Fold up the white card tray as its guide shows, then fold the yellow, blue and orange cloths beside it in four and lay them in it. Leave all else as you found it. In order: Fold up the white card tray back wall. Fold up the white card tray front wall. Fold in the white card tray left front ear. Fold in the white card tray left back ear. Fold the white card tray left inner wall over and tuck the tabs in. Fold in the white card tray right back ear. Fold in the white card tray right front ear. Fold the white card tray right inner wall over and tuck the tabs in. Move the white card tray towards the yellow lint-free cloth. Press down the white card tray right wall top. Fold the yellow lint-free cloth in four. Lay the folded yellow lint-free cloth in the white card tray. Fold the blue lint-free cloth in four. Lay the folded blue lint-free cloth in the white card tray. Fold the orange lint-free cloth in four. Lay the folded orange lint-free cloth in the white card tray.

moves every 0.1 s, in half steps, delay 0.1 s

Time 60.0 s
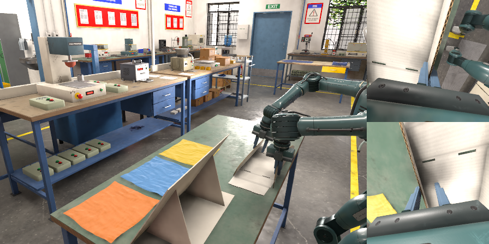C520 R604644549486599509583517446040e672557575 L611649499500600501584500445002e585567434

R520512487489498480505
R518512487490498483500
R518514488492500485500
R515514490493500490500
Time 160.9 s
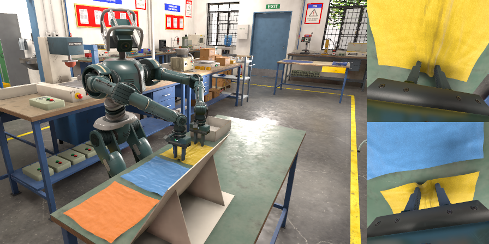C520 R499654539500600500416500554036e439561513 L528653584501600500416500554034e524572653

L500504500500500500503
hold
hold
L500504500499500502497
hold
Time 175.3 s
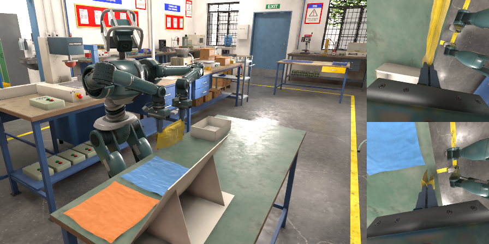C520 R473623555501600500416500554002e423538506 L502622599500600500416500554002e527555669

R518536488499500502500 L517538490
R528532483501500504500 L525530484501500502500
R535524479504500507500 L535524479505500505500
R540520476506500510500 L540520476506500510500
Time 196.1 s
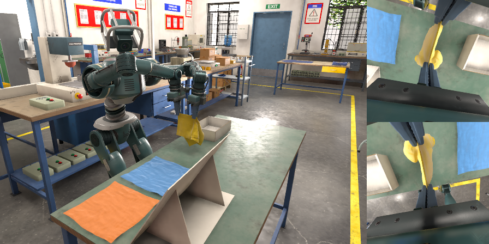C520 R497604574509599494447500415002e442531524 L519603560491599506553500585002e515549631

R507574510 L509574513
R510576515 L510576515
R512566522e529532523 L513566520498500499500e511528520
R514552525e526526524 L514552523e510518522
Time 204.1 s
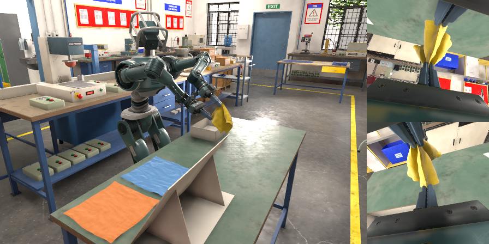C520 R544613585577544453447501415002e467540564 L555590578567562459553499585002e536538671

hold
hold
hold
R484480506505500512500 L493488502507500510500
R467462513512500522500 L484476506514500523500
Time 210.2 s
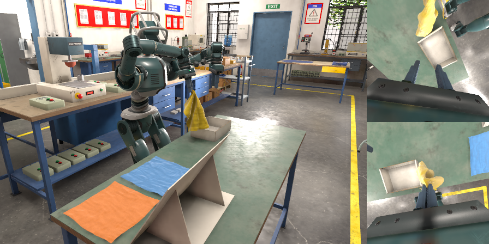C520 R515578599524596486447500415002e442513563 L550572612500600500477500597041e544533685

hold
hold
hold
hold
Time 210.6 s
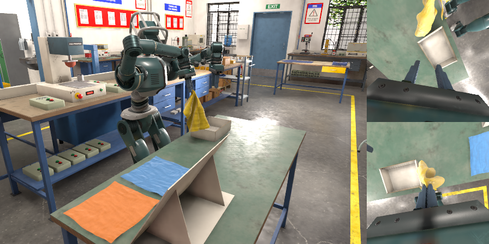C520 R515578599524596486447500415002e442513563 L550572612500600500477500597041e544533685

hold
hold
hold
hold
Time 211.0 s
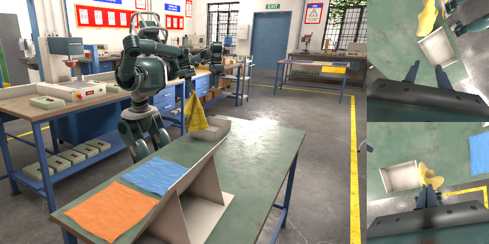C520 R515578599524596486447500415002e442513563 L550572612500600500477500597041e544533685

hold
hold
hold
hold
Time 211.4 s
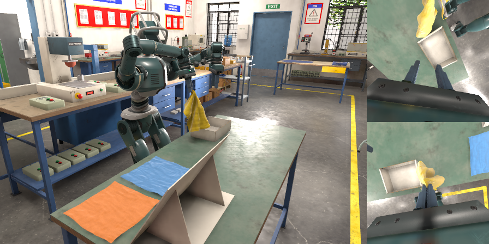C520 R515578599524596486447500415002e442513563 L550572612500600500477500597041e544533685

hold
hold
hold
hold
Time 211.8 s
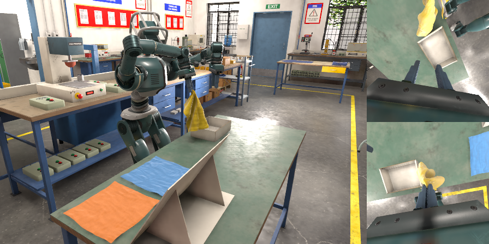C520 R515578599524596486447500415002e442513563 L550572612500600500477500597041e544533685

hold
hold
hold
hold
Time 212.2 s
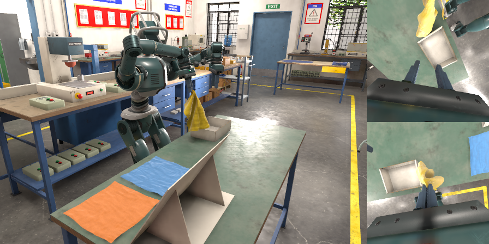C520 R515578599524596486447500415002e442513563 L550572612500600500477500597041e544533685

hold
hold
hold
hold
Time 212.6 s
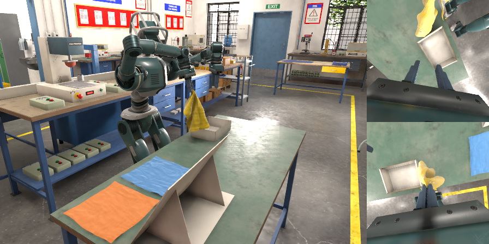C520 R515578599524596486447500415002e442513563 L550572612500600500477500597041e544533685

hold
hold
hold
hold
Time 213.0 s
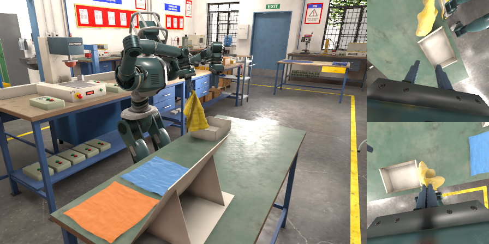C520 R515578599524596486447500415002e442513563 L550572612500600500477500597041e544533685

hold
hold
hold
hold
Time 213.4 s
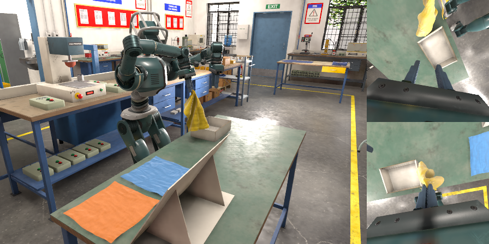C520 R515578599524596486447500415002e442513563 L550572612500600500477500597041e544533685

hold
hold
hold
hold
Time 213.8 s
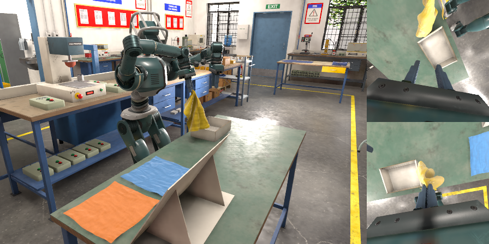C520 R515578599524596486447500415002e442513563 L550572612500600500477500597041e544533685

hold
hold
hold
B500499500
B500495500
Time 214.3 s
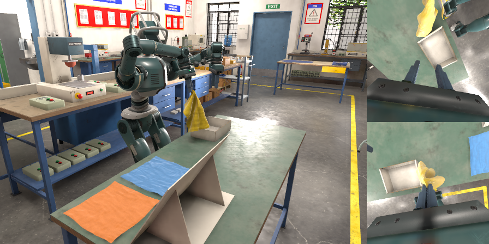C520 R515578599524596486447500415002e442513563 L550572612500600500477500597041e544533685

B500489500
B500482500
B500476500
B500471500
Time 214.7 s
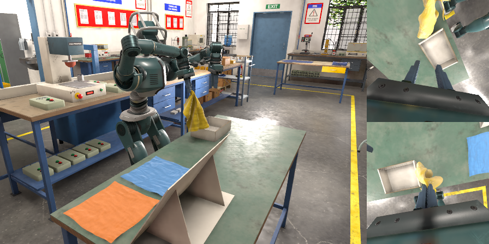C520 R513578596523596485447500415002e440513560 L548572609500600500477500597041e542533682

B500468500
B500466501
B500465501
B500466500
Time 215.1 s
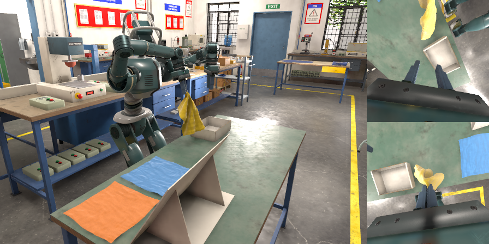C520 R506578585524596486447500415002e433513548 L541572597500600500476500597041e535533670

B500470500
B500474500
B500479500
B500485500
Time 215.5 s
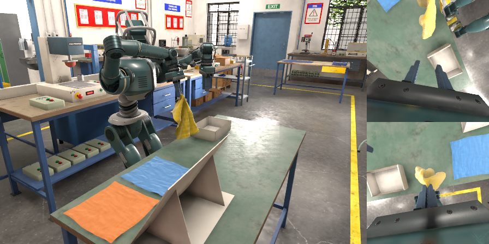C520 R499578573524596486447500415002e426513537 L534572586500600500476500597041e528533659

B500493500
hold
hold
hold
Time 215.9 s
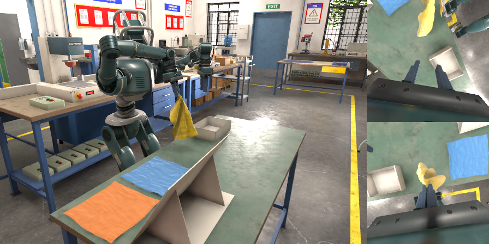C520 R497578570524596486447500415002e424513534 L532572583500600500476500597041e526533656

hold
hold
hold
hold
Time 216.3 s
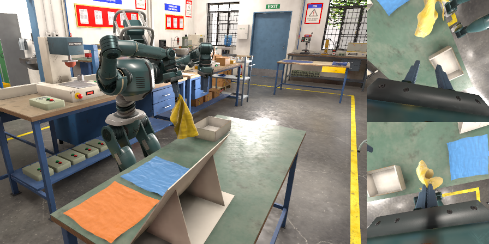C520 R497578570524596486447500415002e424513534 L532572583500600500476500597041e526533656

hold
hold
hold
hold
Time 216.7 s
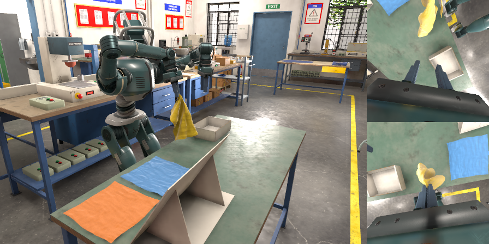C520 R497578570524596486447500415002e424513534 L532572583500600500476500597041e526533656

hold
hold
R487504515 L504508522500488500500
R473508530 L508516546500474500497
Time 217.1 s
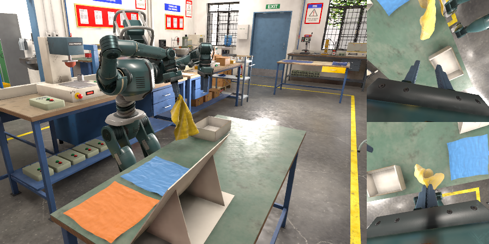C520 R497578570524596486447500415002e424513534 L532572583500600500476500597041e526533656

R467508536 L511520557500468500500
R469508537499498502500 L509520555500468500500
R471518535 L505522549502470501500
R476528533 L500526546502472501500
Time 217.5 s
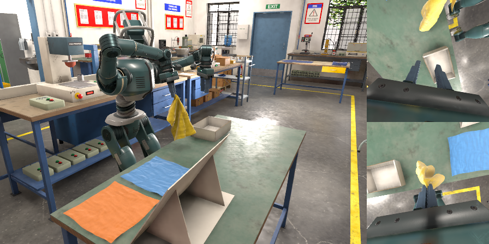C520 R491579577524596485447500415002e423512535 L534575593501600499457501590038e531534667

R496536515500500500500e516498509 L491534539502472501500e511506541
R520536497 L483542531500474500497e510508532
R544534477 L475546522500476500500e509512527
R562532466 L471550521500476500500
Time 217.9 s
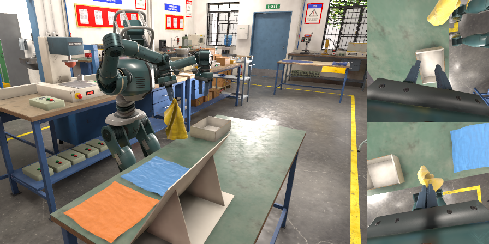C520 R490586581523596485448500415002e427512536 L532583602501600500439500579037e534536676

R563530462499500496500 L469550520500476500500
R560528465496500493500 L470550518500478500500
R555528466494500490500 L468550518499478502500
R555528468494500490500 L468550518499478502500
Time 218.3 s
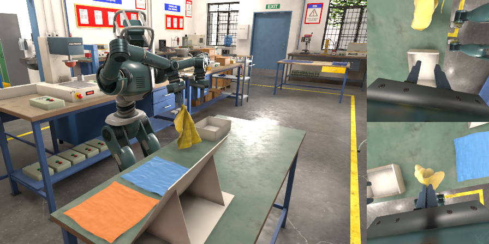C520 R503593573525596484448500415002e434517535 L525593606501600500426501568035e536540680

R555530468494500492500 L470550517502478501500
R555534468496500493500e527518506 L471550513502482501500e501510502
R555536466496500491500 L474548505500488500500
R555536468494500490500 L475544499500492500500
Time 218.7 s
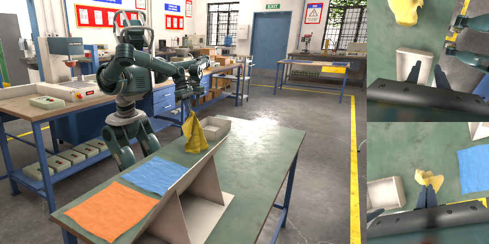C520 R514600566530593481448500415002e440522536 L519604609500600500417500555035e537544682

R552540469494500490500 L479544494
R549542472496500491500 L480542490
R546542471496500493500 L480542490
R543540473494500492500 L480538490
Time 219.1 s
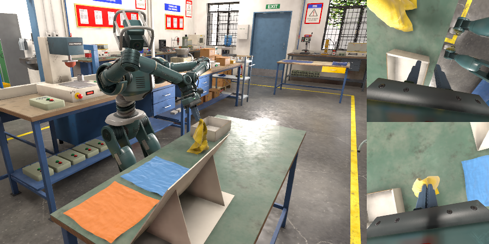C520 R526608559537590478448500415002e445528536 L514614609500600500415500552035e537548679

R528526483 L487524494
L497508497
R500498500
L500500500
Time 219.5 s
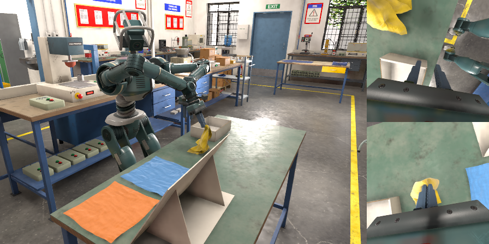C520 R531614555540588475448500415002e449533537 L511619607500600500415500553035e537550676

hold
hold
hold
hold
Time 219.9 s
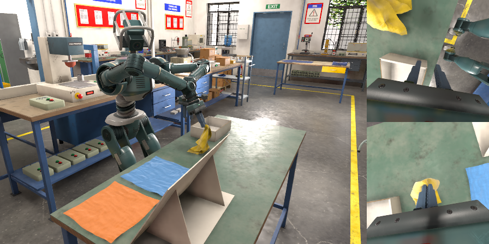C520 R531614555540588475448500415002e449533537 L511619607500600500415500553035e537550676

hold
hold
hold
hold
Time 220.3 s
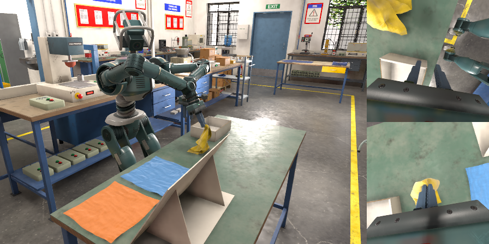C520 R531614555540588475448500415002e449533537 L511619607500600500415500553035e537550676

hold
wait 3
R475492516505500505500 L515498504
R445486532509500513500 L531496509
R427484544510500517500e475474493 L538496511
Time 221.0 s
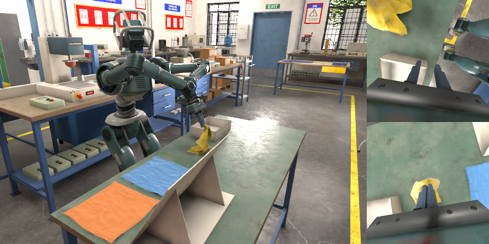C520 R529613556538589477448500415002e448532537 L512619607500600500415500553035e537550677

R420490546511500520500e476476495 L537496508
R417502545512500522500e479484492 L536498504
R415512544512500522500 L534498499
R415522544512500522500 L531502492
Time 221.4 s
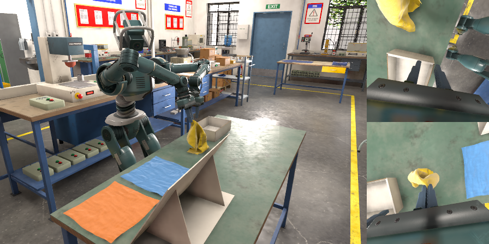C520 R513611566526595484448500415002e443527535 L520618609500600500415500553035e538551681

R417530545513500520500 L529504485
R419538543513500520500 L525506478
R422542540511500520500e502514494 L524506474
R427544537511500520500e505516497 L523506471
